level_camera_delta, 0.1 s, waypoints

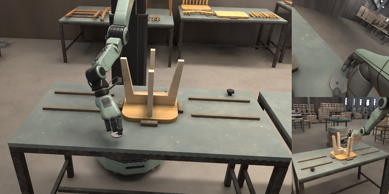R -111 722 996, 14 99 5, 37 0 -93, 36, tips 20 18 135, 20 93 136, 8 53 90, -13 48 80. Base. Camera 753, 1 49 87, 100 -2 0

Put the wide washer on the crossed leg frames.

R500507500501500501501t500500500i500500500m500500500r500500500 B500500500
